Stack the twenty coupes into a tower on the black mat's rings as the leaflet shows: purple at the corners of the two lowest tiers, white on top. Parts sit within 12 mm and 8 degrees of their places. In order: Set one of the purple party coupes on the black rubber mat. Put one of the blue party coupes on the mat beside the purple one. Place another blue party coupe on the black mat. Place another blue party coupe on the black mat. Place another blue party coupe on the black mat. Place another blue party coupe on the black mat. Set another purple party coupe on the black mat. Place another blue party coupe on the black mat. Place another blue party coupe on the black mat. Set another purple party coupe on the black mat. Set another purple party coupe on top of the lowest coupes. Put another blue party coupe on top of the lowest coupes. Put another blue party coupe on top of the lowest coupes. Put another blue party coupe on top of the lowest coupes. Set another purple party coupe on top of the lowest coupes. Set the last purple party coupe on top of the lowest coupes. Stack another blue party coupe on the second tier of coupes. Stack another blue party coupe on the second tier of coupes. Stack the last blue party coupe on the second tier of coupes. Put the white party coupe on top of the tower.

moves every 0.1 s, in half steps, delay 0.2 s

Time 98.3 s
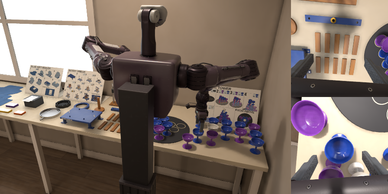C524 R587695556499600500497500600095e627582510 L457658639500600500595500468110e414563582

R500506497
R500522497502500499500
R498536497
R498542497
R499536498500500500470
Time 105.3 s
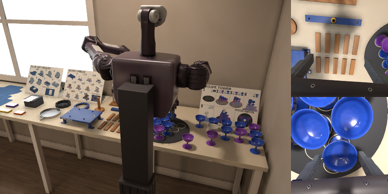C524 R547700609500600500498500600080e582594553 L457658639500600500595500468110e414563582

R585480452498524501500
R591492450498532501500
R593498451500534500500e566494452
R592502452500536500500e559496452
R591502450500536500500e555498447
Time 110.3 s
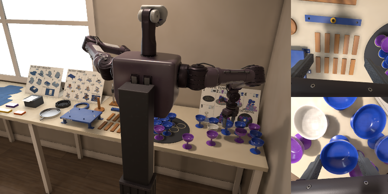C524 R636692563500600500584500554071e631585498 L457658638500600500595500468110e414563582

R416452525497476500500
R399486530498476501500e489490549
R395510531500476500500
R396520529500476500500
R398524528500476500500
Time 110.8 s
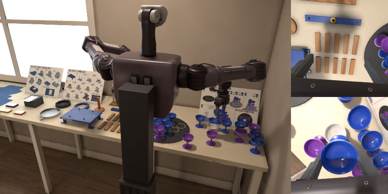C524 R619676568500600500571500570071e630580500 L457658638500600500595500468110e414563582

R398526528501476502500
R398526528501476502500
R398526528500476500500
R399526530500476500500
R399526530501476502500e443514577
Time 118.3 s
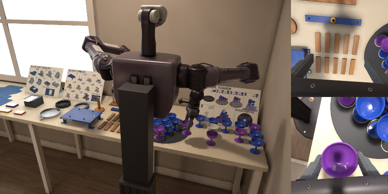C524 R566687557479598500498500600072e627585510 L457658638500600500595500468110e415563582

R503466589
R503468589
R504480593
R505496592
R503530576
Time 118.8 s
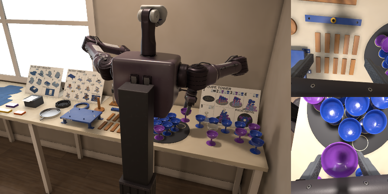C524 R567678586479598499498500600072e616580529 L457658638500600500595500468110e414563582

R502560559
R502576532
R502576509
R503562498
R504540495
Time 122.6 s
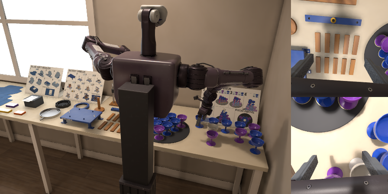C524 R594693567484598513565500576096e631588497 L457658638500600500595500468110e414563582

R545502440498534501500
R543502441500532500500
R536502452500522500500
R524502466500508500500
R512500483500502500500
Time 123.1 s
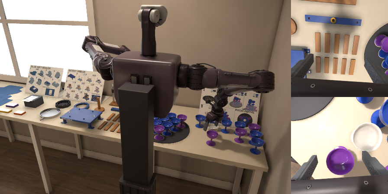C524 R605694552489598517584500554096e632587480 L457658638500600500595500468110e414563582

R502500493
hold
hold
hold
hold
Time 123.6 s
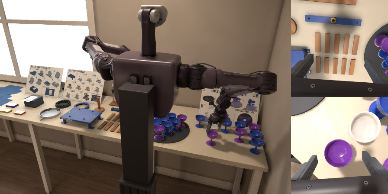C524 R608694549489598517585500552096e632586475 L457658638500600500595500468110e415563582

hold
R497498500
R497498500
hold
hold
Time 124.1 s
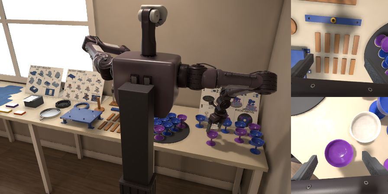C524 R608694549489598517585500552096e632586475 L457658638500600500595500468110e414563582

R496514498
R494532499
R494540499
R496540501500500500470
R497532500
R498520497
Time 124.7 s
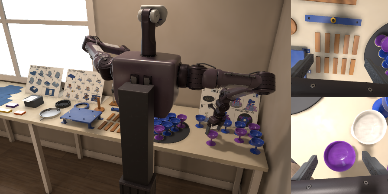C524 R607701549489598517585501552096e632589480 L457658638500600500595500468110e415563582

R499508498
hold
hold
hold
hold
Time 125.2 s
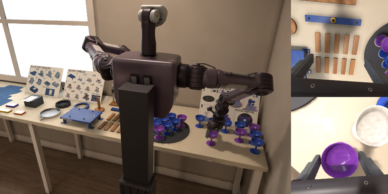C524 R607705550489598517585501552073e632590481 L457658638500600500595500468110e414563582

hold
R500482497502500499492
R499464498
R494446499
R486432505
R466430521
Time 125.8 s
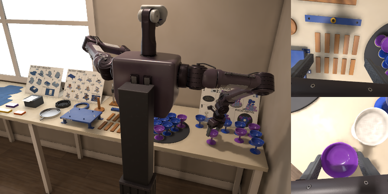C524 R607702550489598518585500552072e632589479 L457658638500600500595500468110e414563582

R445436537
R429452549e503492569
R422468555
R417478556
R416484555
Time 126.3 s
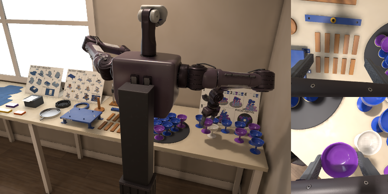C524 R596685557489598518585500552071e632586484 L457658638500600500595500468110e415563582

R418486554
R418486554
R417486556
R417486556e453496597
R419486555
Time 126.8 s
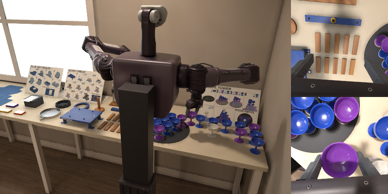C524 R573680574489598518585500552071e627587509 L457658638500600500595500468110e414563582

R419486555
R419486555
R420486554
R419486555
R419486555
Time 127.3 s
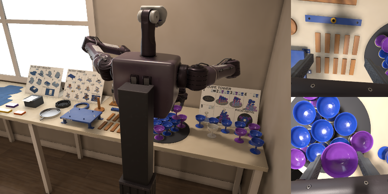C524 R550677590489598517585500552071e612587533 L457658639500600500595500468110e414563582

R419486555
R420490554
R427498549
R437506543
R460516526
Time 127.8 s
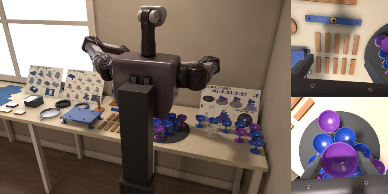C524 R526674606489598517585500552071e590587550 L457658639500600500595500468110e414563582

R483522511
R498514501
hold
hold
hold
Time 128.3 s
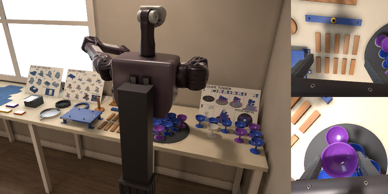C524 R516678614489598518585500552071e578590554 L457658639500600500595500468110e414563582

R499512496
R501524494
R501524494
R502516496500502500510
R503508498500502500508
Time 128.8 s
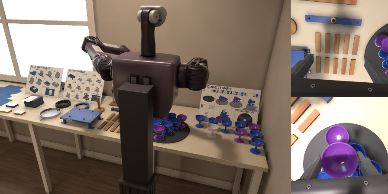C524 R516681613489598518585500552071e578591554 L457658638500600500595500468110e414563582

hold
R502498496
hold
hold
hold
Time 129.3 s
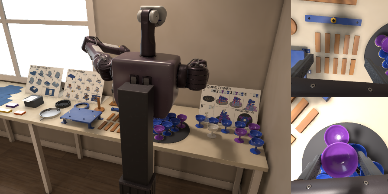C524 R516684613489598518586500552080e577593554 L457658638500600500595500468110e414563582

hold
hold
R502498496
R504498495
hold
R503498498
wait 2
R502482496
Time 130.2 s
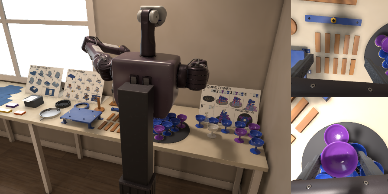C524 R517684613490598518586500552079e577593554 L457658638500600500595500468110e414563582

R505464496
R524456494
R545458490500500500516
R574474488496504498500
R596496487493506498500
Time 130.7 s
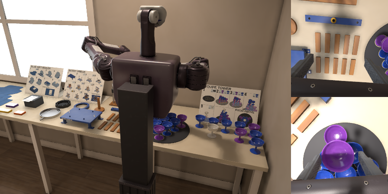C524 R519678613490598518586500552079e580589554 L457658639500600500595500468110e414563582

R603510486493506498500
R602516485492506496500
R599518484492506496500e534496482
R600520486494506495500
R602518485494508495500
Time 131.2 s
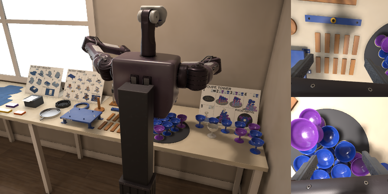C524 R547677610493599512588500547095e597587546 L457658638500600500595500468110e414563582

R602520485492508496500
R602520485492508496500
R602520485493508498500
R599520484493506498500
R597522485492506496500
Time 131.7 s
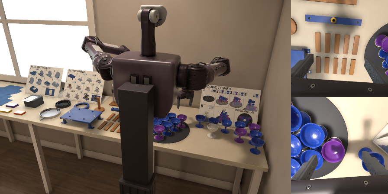C524 R572682607497600506591500541095e605587540 L457658638500600500595500468110e414563582

R589528487495504496500
R576534487498502497500
R548532491499502498500
R522528496
R505516496
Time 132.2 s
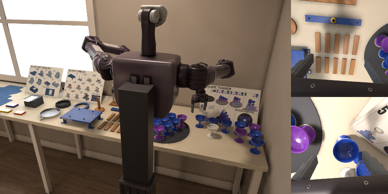C524 R597690604500600500593500537095e609590537 L457658638500600500595500468110e414563582

hold
hold
R500498497
hold
R500502497
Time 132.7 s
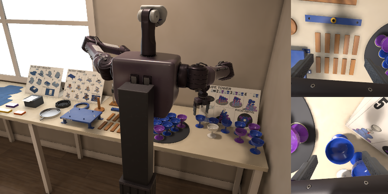C524 R600694604500600500593500537095e608592537 L457658638500600500595500468110e414563582

R500516497
R501530494
R501538494
R500540497501500502470
R502532496
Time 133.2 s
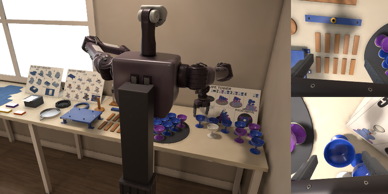C524 R600699604500600500593500537095e607594538 L457658638500600500595500468110e414563582

R500520497
R499508496
hold
R500498497
hold
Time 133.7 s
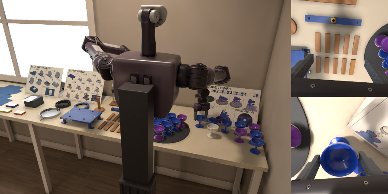C524 R600706604499600500593501537074e604598539 L457658638500600500595500468110e414563582

hold
R500498497500500500493
R499498496500500500504
R501498494
hold
R500496497
R500480497
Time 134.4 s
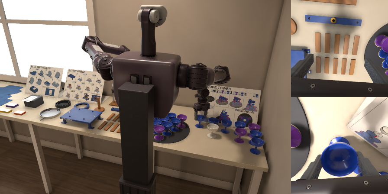C524 R600706604500600500593500537070e604598539 L457658638500600500595500468110e414563582

R500462497
R499440496
R492422493
R475412491
R452416487
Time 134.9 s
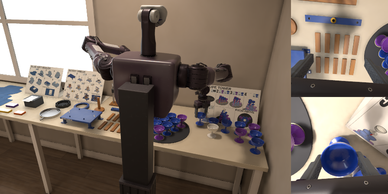C524 R600698604500600500593500537070e607594537 L457658639500600500595500468110e414563582

R428438482
R408460482e483470518
R397480481e474472528
R396492479
R397498478500500500500
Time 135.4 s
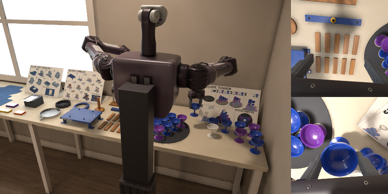C524 R585679601500600500593500537070e610583536 L457658638500600500595500468110e414563582

R397500478e458494535
R397500478e452492537
R397498478e450500536
R396498479e444504536
R397498481e435490537
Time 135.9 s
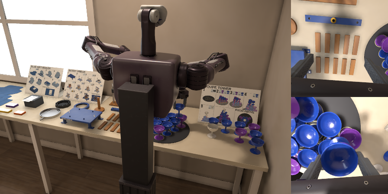C524 R556678596500600500593500536070e601581544 L457658638500600500595500468110e414563582

R403500479e434494533
R413498482
R435500484
R459498489
R482498493
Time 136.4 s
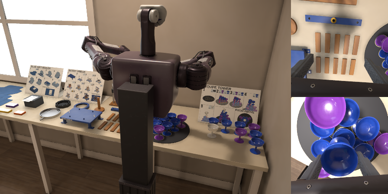C524 R526679591500600500593500537070e582581553 L456658638500600500595500468110e414563582

R496498495
hold
hold
R499510508
R497522520
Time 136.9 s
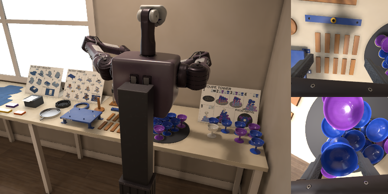C524 R522679590500600500593500537070e580581554 L457658638500600500595500468110e414563582

R498524514
R499518506500500500510
R503508500
R502500496
hold
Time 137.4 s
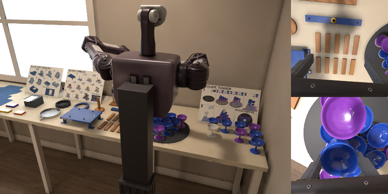C524 R521684594500600499593500537070e577584555 L457658639500600500595500468110e414563582

hold
hold
hold
hold
hold
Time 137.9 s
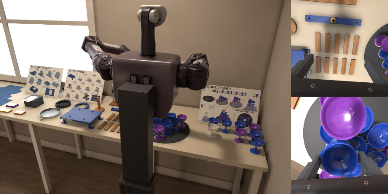C524 R521684593500600500593500537080e577584555 L457658638500600500595500468110e414563582

R502482496
R508464497
R528454496
R555456496500500500515e537460486
R583474496500498500500
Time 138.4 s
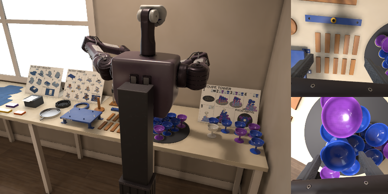C524 R522679593500600500593500537080e578582555 L457658638500600500595500468110e414563582

R600496496500496500500
R608510495500494500500
R608514495500494500500
R603516496500494500500
R604516498500494500500
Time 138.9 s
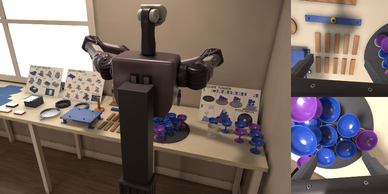C524 R550676593500600500592500540095e598576545 L457658638500600500595500468110e414563582

R606514497500494500500
R608516495500494500500
R606516497502494499500e531500471
R606516497502494499500e523496474
R606516497500494500500
